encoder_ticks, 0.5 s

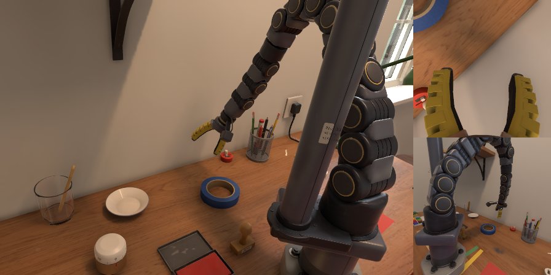R joints -37 14 4 30 75 6 -45, 292 311 118, 0 47 -88, -5 88 47, 57. Camera -453 214 556, 87 11 -49, 18 -98 10
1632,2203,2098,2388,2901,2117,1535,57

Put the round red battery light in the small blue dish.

1690,2224,2044,2368,2780,2063,1414,56
